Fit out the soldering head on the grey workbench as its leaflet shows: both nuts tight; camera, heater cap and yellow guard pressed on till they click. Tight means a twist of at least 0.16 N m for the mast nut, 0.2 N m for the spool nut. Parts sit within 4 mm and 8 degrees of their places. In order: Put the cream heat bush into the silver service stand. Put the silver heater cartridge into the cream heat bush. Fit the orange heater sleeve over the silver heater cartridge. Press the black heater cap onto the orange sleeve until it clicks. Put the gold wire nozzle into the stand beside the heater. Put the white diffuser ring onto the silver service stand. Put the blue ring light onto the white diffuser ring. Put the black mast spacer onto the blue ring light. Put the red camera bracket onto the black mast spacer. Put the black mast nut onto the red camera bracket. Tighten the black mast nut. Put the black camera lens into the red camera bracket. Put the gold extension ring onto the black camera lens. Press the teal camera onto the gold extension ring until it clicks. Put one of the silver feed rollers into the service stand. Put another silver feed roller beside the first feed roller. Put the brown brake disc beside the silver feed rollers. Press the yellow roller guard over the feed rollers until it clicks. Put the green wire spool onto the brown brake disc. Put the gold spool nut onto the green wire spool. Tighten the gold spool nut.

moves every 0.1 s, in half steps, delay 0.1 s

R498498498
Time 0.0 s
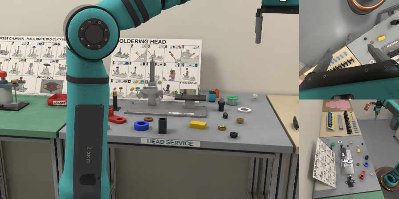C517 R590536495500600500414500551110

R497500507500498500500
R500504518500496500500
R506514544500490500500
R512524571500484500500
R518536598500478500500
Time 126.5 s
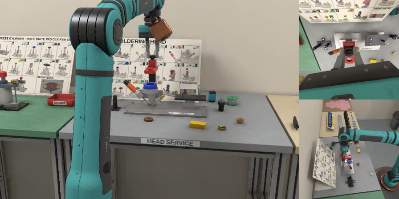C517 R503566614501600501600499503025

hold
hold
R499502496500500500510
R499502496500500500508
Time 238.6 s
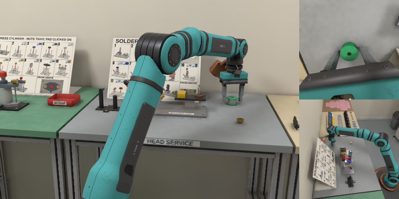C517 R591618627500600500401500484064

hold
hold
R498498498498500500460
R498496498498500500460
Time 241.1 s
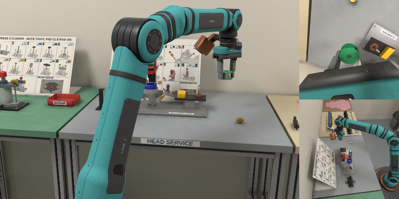C517 R576584605501600500413501450049

R369488491500460500500
R393524500500468502500
R420548502498476502500
R455554502500486502500
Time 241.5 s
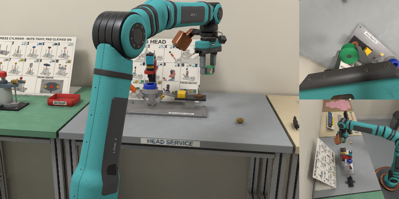C517 R557580602501600500426501432049

R478546501
R491526498
hold
R498502498500500500500
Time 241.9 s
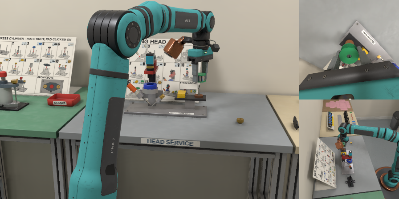C517 R551588603500600500431500428049

hold
hold
hold
hold
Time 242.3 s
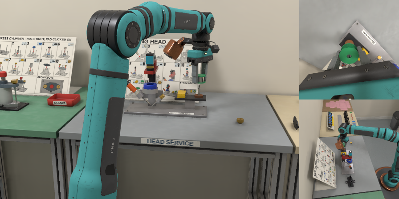C517 R551588603500600500431500428049

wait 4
R502498498
hold
hold
R500502498
R498508498
R498522498
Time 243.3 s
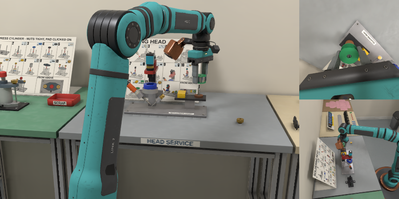C517 R551589603500600500431500428049

R498534498
R500538498
R500536498
R500538498
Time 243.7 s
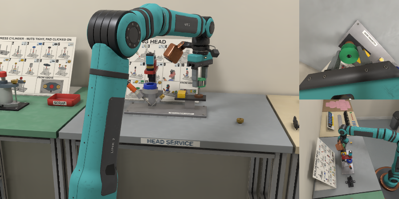C517 R551594603500600500431500428049

R500542498
R500542500
R500532498
R500518498
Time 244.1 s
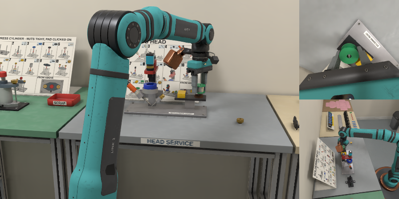C517 R551600603500600500431500428049

hold
hold
hold
R500500498500500500510
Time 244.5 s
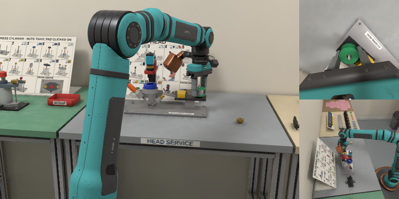C517 R551602603500600500431500428049

R500500498500500500508
hold
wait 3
R500486498
R500470498
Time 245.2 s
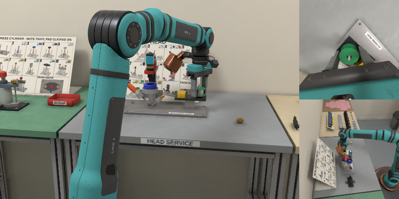C517 R551602603500600500431500428057

R500444498
R500420498500498500500
R505406493500494500500
R513402485500486500500
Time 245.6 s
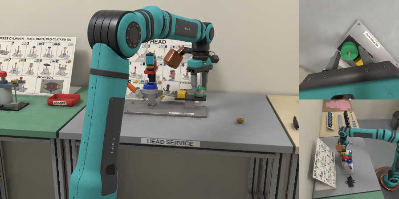C517 R551596603500600500431500428057

R531414464500478500500
R551432443500468500491
R570460421500462500500
R582484408500456500492
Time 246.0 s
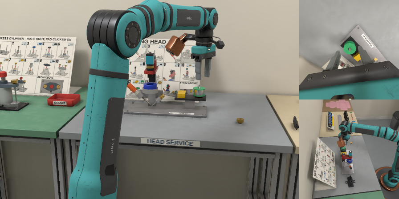C517 R555583599500600500438500422048

R587508404500452500500
R585526405498450500500
R583542405498450498500
R582552408498450498500
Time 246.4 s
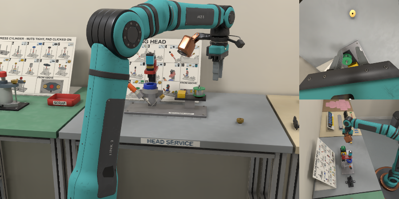C517 R569583583500600501462500407040

R577564413500450498500
R570570421500452498500
R557576436500460500500
R540576452498470500500
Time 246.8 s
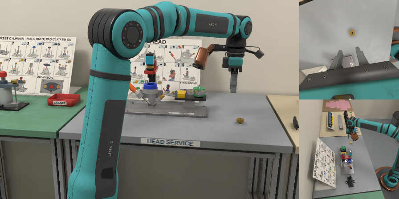C517 R581593570500600501488501401040

R524564470498480498500
R511548483
R502526491
hold
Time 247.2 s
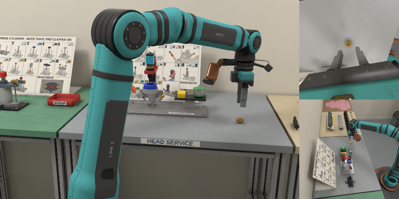C517 R586602565500600500499500400040

R498502498500500500500
R498498500
hold
hold
hold
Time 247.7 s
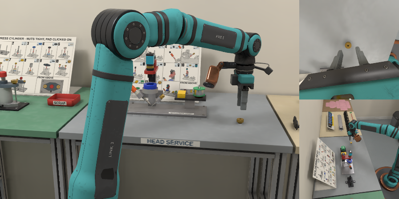C517 R586604565500600500499500400040

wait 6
R496506501
R495518503
R495540505
R495556505
R497564503
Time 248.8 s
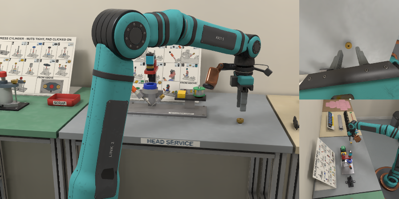C517 R585607566500600500499500400040

R496558501
R498546498
R498530498
R498516500
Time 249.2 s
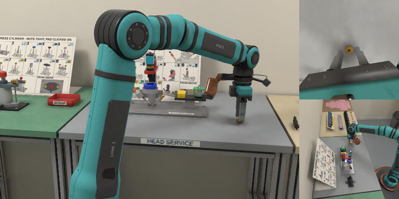C517 R585616566500600500499500400040

hold
hold
R498498498502500500460
hold
